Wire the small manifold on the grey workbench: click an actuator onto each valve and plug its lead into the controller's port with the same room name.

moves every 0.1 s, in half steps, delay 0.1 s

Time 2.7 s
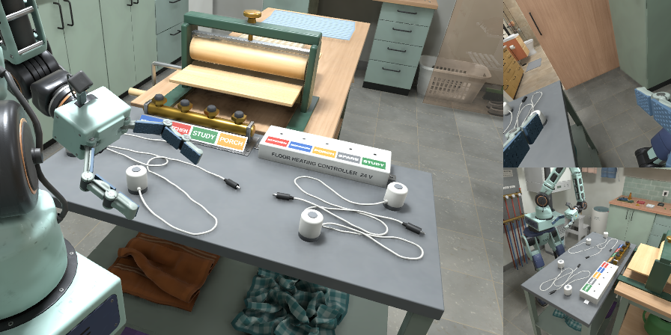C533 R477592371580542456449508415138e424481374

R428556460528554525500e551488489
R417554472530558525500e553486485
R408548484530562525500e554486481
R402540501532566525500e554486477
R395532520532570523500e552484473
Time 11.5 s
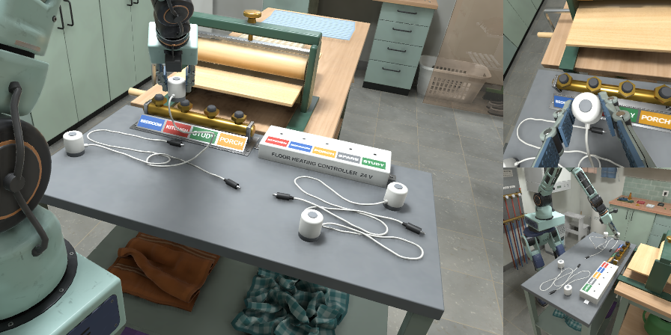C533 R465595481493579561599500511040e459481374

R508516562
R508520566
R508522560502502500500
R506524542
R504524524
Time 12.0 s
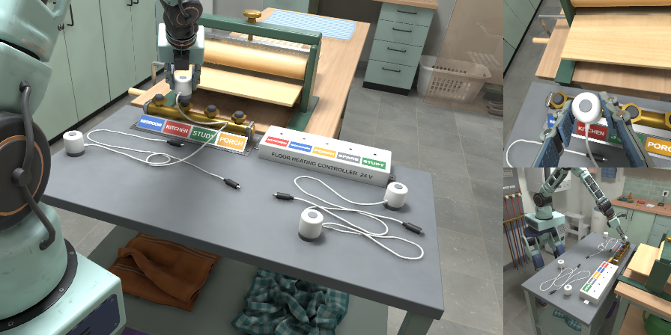C533 R467600496493579561599500511040e456490386

R501520508
R500516502
R500514498
R502512500
hold
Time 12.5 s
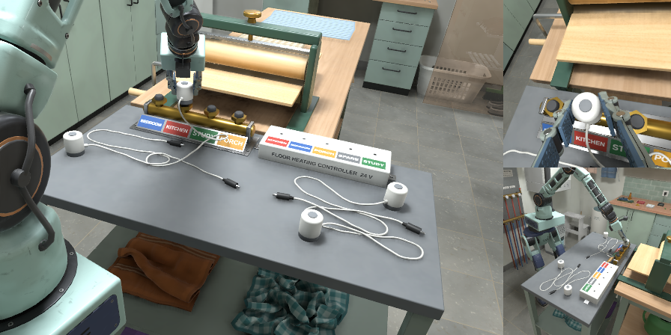C533 R467605499494578562599500511040e458494390

R500508500
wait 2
R500514500
R500520500
R500528500
R500532500
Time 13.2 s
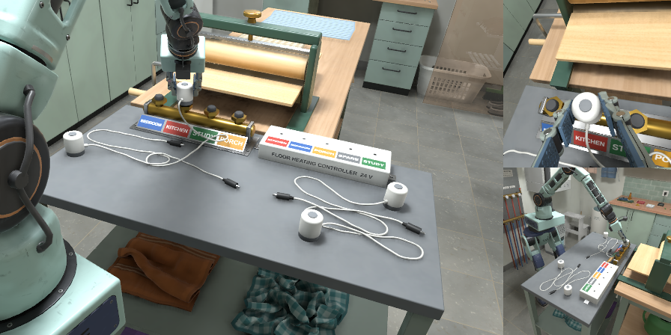C533 R467605499494578562599500511040e459495390

R500532500
hold
hold
R498528500
R498530500
R500524500
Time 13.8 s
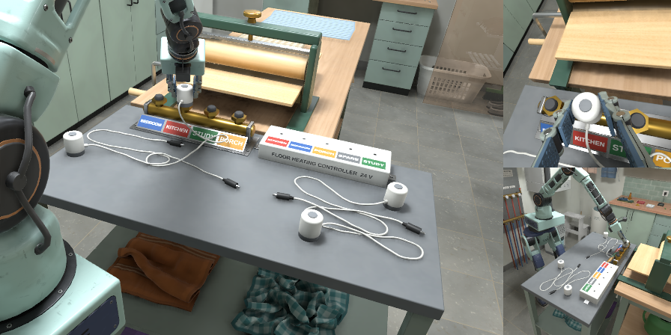C533 R467607499494578563599500511040e461495390

R500518500
R500506500
R502496500
R502494500
hold
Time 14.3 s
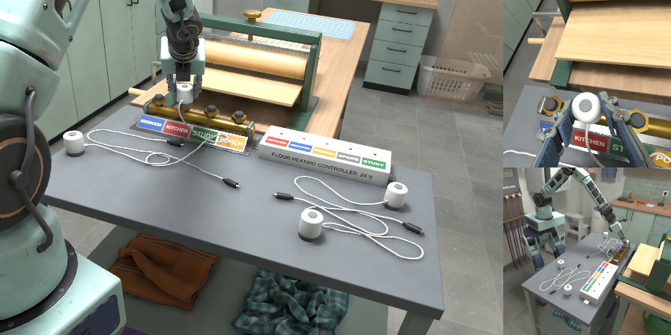C533 R467607499493578562599500511040e460495390

hold
R500498498500500500500
hold
hold
hold
R500498500
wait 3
R500500500500500500516
hold
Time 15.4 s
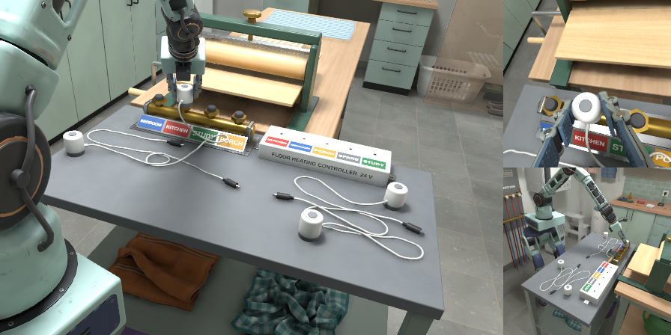C533 R467607499493579562599500511040e459495390

hold
hold
R500498496
R501488492
R503478484498498498500
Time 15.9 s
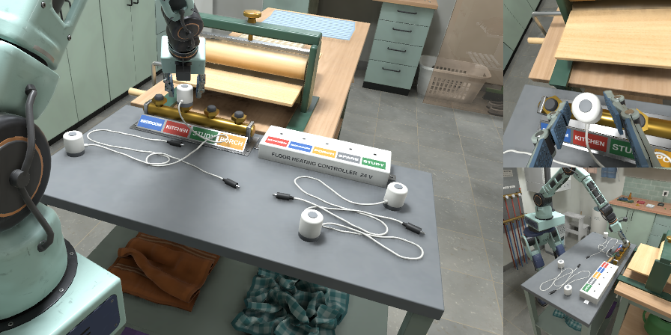C533 R467606499493579562599500511056e459495390

R507470469493496493500
R510468457489494487500
R517470446482492480500
R524478437474488474493
R528490435467486471500
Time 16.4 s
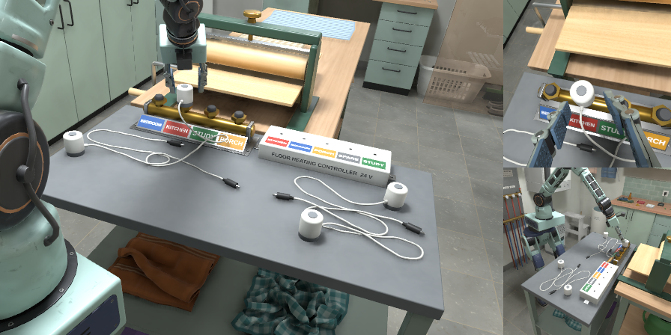C533 R470599489498584555598492516056e449487385

R534502431463484467483
R536508432461484467500
R538512434461482467485
R538516434459482470500
R536520432457482472500
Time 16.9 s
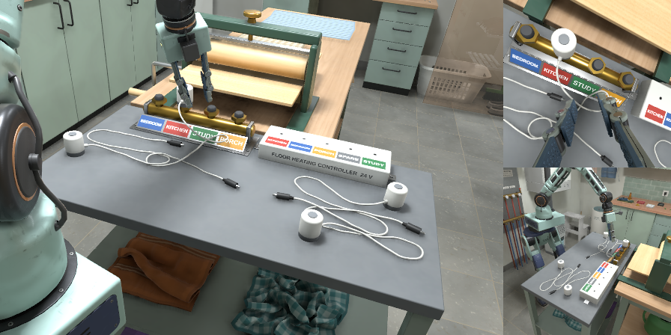C533 R478599471518595527589473536031e433487385

R536522434457482474500
R536524436456482476500
R536528438456484476500
R534532439456484478500
R531536441454484480500
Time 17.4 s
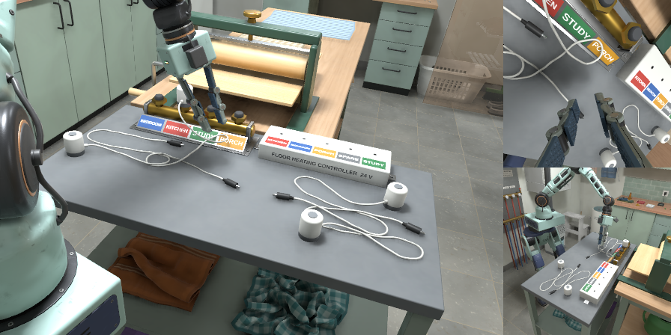C533 R488605454539592495574472561029e425496392

R531540445454484482500
R528544453454484484500
R522546460457486486500
R516544472463490489500
R510538481473494492500
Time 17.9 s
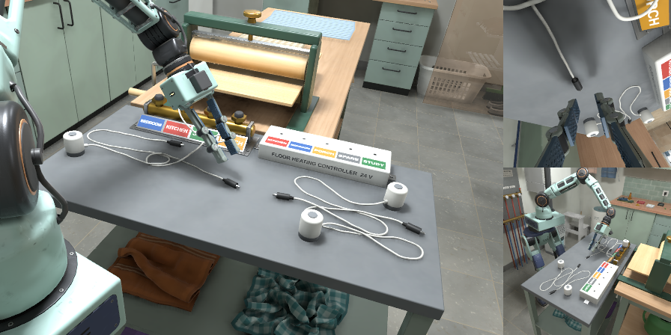C533 R496616440556576466561491579029e420512403

R505522491486496495500
hold
hold
hold
hold
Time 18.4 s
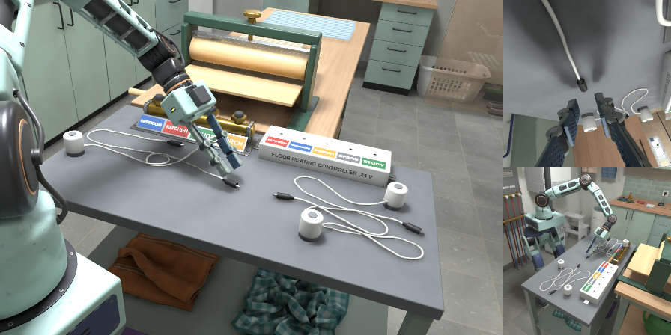C533 R498621438560568458558499582029e419521407

hold
hold
R500498500
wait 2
R500502500
R500506500
R498512500
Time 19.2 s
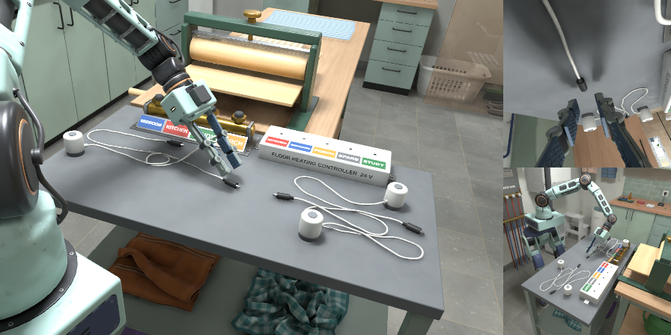C533 R498621438560569459558499582029e419521407

R498522500
R498530498498500500500
R500530498
R500526500
R500518500
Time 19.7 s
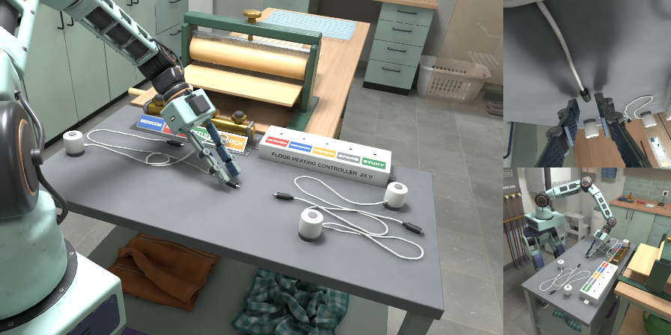C533 R497627438560568458558500581029e419525409

R500512500
R498506500
hold
R498506500500500502490
R498506500500500502490
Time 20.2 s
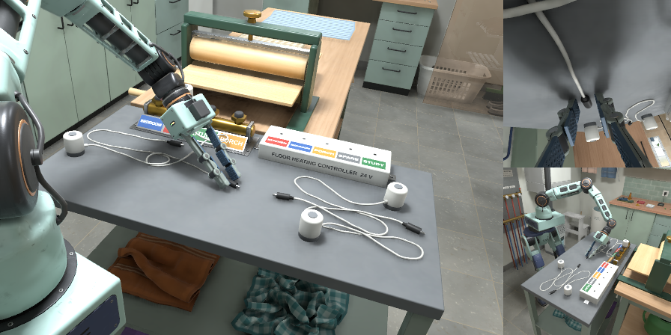C533 R497629438560568458558499582028e419527409

R498506500500500502490
R498506498500500502477
hold
hold
hold
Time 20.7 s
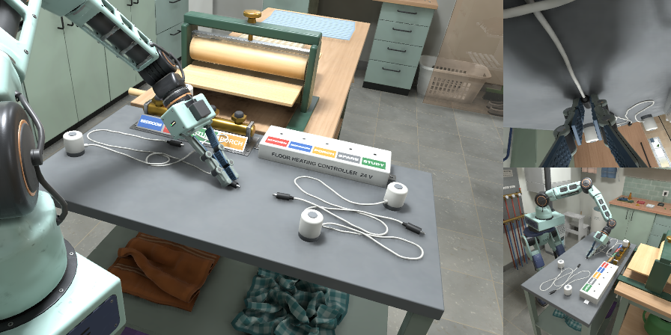C533 R497629438560568458558499582013e419527409

hold
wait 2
R498496498506502499500
R500486500514506499500
R504466504526510498500
R509450507536514497500
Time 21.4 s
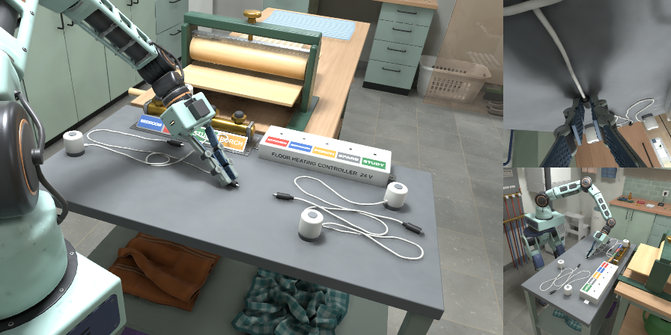C533 R497628438560570460559495580013e419524408

R513438511544518496500
R518432516550524497500
R524434524552526499500
R531438529550526499500
R535442535550526501500
